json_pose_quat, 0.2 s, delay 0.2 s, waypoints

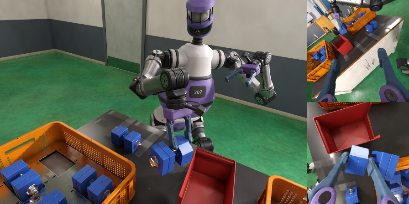R 692 -331 221, 31 12 -94, 33 -94 -1, 47. L 397 72 303, 34 -82 -46, -94 -30 -17, 100. Camera 1124 -555 622, -85 23 -48, 23 97 6
{"right": {"position": [0.692, -0.331, 0.221], "rotation": [0.034, -0.971, -0.165, -0.167], "gripper": 0.047}, "left": {"position": [0.397, 0.072, 0.303], "rotation": [0.245, 0.661, -0.540, 0.460], "gripper": 0.100}}

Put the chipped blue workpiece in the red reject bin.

{"right": {"position": [0.728, -0.243, 0.220], "rotation": [0.049, -0.944, -0.283, -0.163], "gripper": 0.037}, "left": {"rotation": [0.245, 0.660, -0.540, 0.460]}}
